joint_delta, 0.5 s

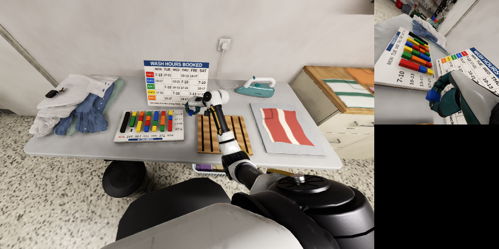R joints 25 14 93 46 -78 -44, 568 -211 834, 18 10 -98, 65 73 20, 19, tips 15 29 124, 24 63 125, 7 64 125, -9 40 58, -21 40 53. Torso joints 328. Base. Head -17 52. Camera 87 -26 1419, 55 -18 -81, -30 -95 1

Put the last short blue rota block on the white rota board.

R492435502402551537485t502517495i499492498m500492497r499501499l500502498 B500500500 E500499
